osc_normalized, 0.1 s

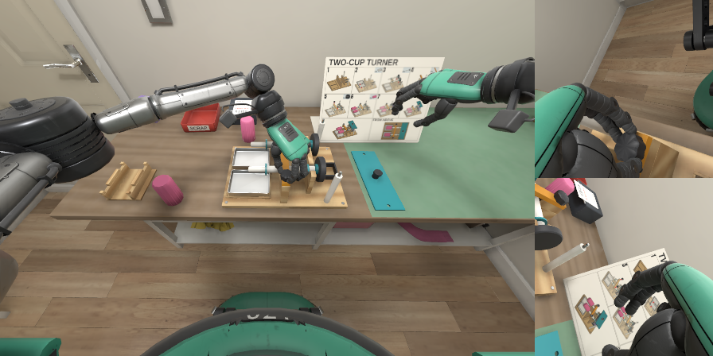R 522 -353 242, 41 -6 -91, 68 69 25, 41, tips 15 19 124, 24 75 126, 6 75 126, -10 40 66, -22 39 60. L 423 -50 135, 0 -2 -100, 68 73 -1, 23, tips 15 -28 124, 24 -65 126, 6 -66 125, -10 -42 56, -22 -42 51. Base. Head 0 46. Camera 124 -1 494, 62 0 -78, 0 -100 0

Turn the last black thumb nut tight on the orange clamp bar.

[0.000, 0.000, 0.000, 0.000, 0.000, 0.000, 0.15, 0.000, 0.000, 0.000, 0.000, 0.000, 0.000, 0.000, 0.000, 0.000, 0.000, 0.000, 0.000, 0.000, 0.000, 0.000, 0.000, 0.000, 0.000, 0.000, 0.000, 0.000, 0.55, 0.000, 0.029, 0.007, 0.002, -0.020, 0.004, 0.000, -0.020, 0.004, 0.000, 0.000, 0.000, 0.000, 0.000, 0.000, 0.000, 0.000, 0.000, 0.000, 0.000]
